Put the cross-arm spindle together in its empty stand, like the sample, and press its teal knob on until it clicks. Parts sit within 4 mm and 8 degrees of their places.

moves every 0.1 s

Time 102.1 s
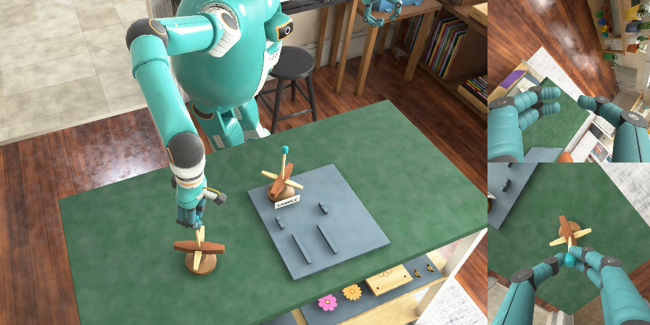C548 R474714406501600500461501408004t500488645i512508645m488511646e447637473 L624700600552581474577442472023t500521630i512481631m488481631e596684683

R500494500
hold
R500499500
hold
hold
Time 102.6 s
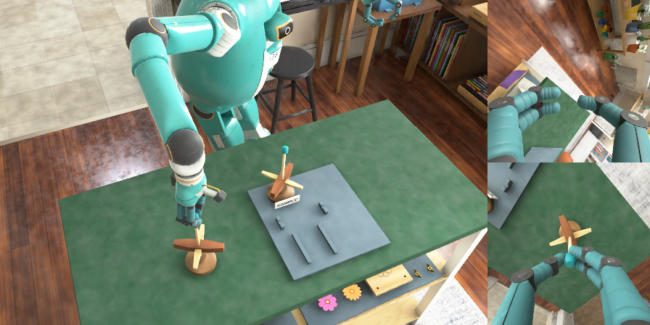C548 R474712406501600500461501408004t500488645i512508645m488511646e447637473 L624700600552581474577442472023t500521630i512481631m488481631e596684683

hold
R500505501t500519490i500488494m500484493
R500510501
R500509501
R500505500t500515493i500491496m500488495
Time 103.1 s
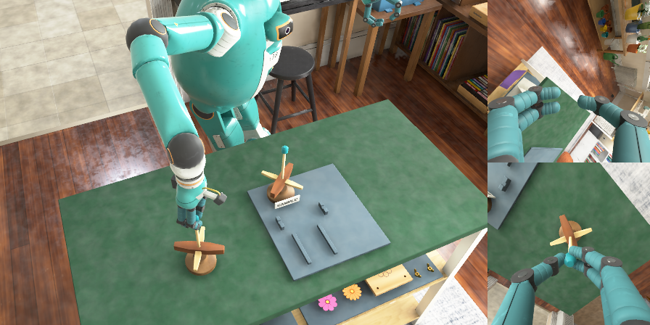C548 R474715406501600500461501408004t500488645i512508645m488511646e447637473 L624700600552581474577442472023t500521630i512481631m488481631e596684683

R500502500t500505498i500497499m500496499
R500501500500501500500t500499500i500501500m500501500
Rt500498500i500502500m500502500
Rt500497500i500503500m500503500
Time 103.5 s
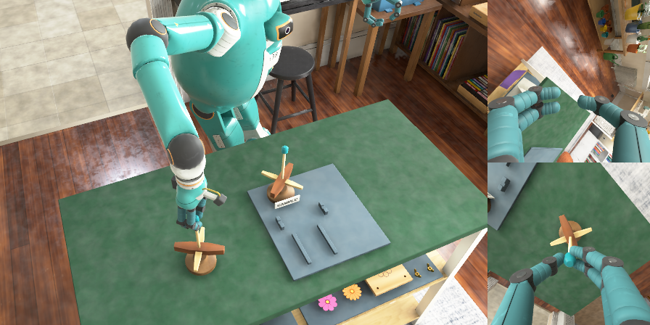C548 R474716406501600500460501408008t500486645i512510645m488513646e447637473 L624700600552581474577442472023t500521630i512481631m488481631e596684683

R500500500t500497500i500504500m500504500
R500498500t500487500i500516501m500513500
R500491499t500487500i500517501m500513500
R500483499i500513501
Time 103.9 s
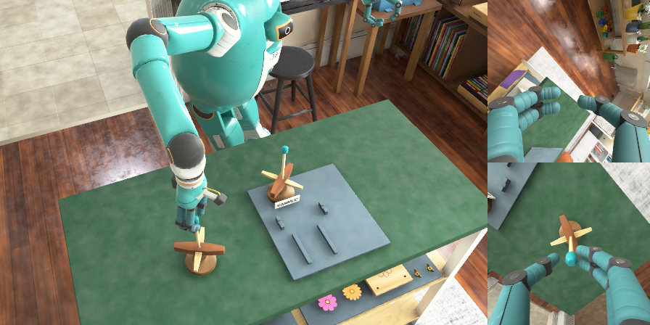C548 R474714406501600500460501408030t500475645i512522646m488523646e447637473 L624700600552581474577442472023t500521630i512481631m488481631e596684683

R500478501499500500500
R500478503498500500500
R501482510494500501500
R501486517489500501500
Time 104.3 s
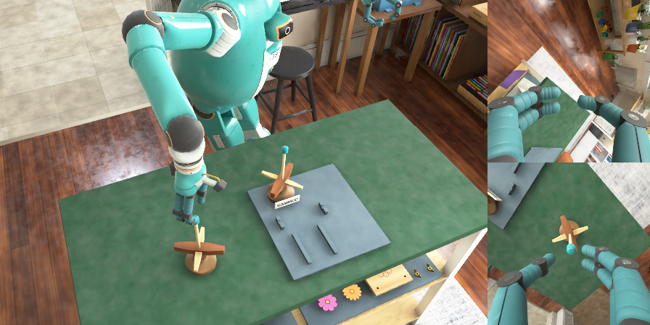C548 R474705408501600496460496408039t500471645i512528647m488528646e444633477 L624700600552581475577442472023t500521630i512481631m488481631e596684683

R502489522485500501500
R502492525484500501500e478482535
R503494522488499501500e471504525
R503496515492499500500e466529512
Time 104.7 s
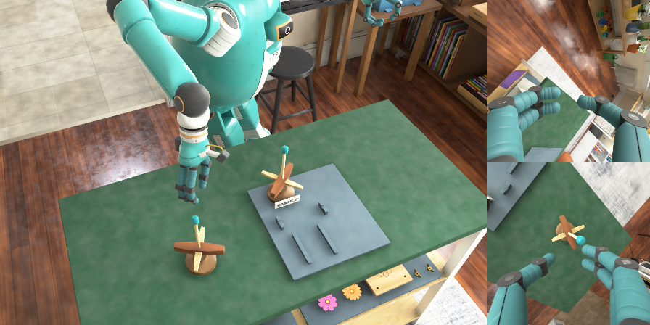C548 R475701417499597474461476411040t500471645i512528647m488528646e433628491 L624701600552581474577442472023t500521630i512481631m488481631e596684683

R502498506495500500500e471540501
R501500502497500500500e480541494
R501500500e489529494
R501500500e497513496
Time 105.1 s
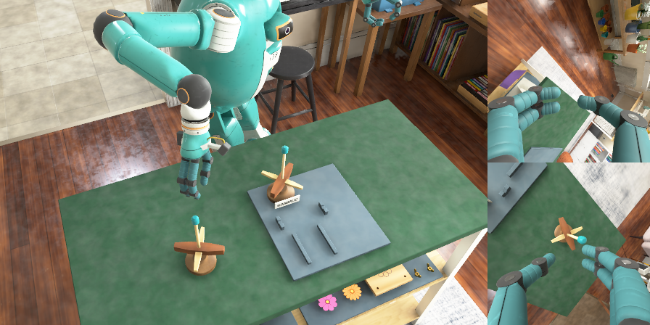C548 R475700419500595469460471413040t500471645i512528647m488528646e423643490 L624700600552581474577442472023t500521630i512481631m488481631e596684683

hold
hold
hold
hold
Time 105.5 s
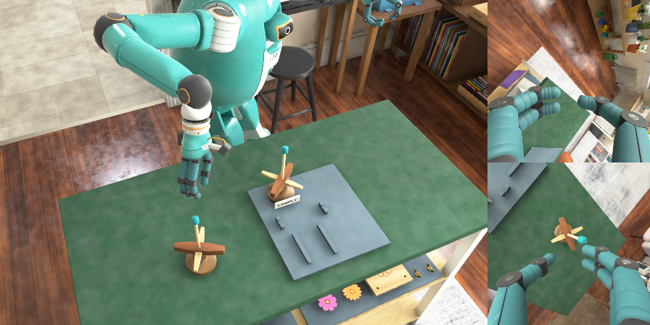C548 R476701419499595469461471413040t500471645i512528647m488528646e423644490 L624700600552581474577442472023t500521630i512481631m488481631e596684683

hold
hold
hold
hold
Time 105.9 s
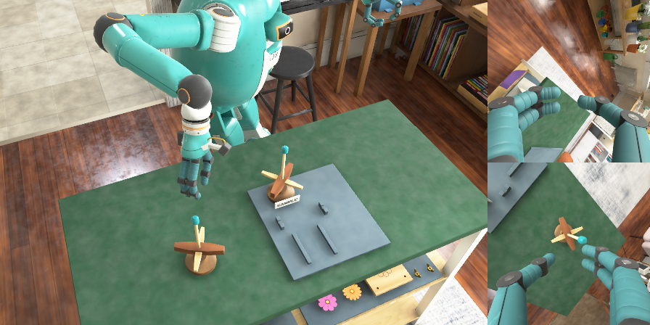C548 R476701419499595469461471413040t500471645i512528647m488528646e424644490 L624700600552581474577442472023t500521630i512481631m488481631e596684683

done
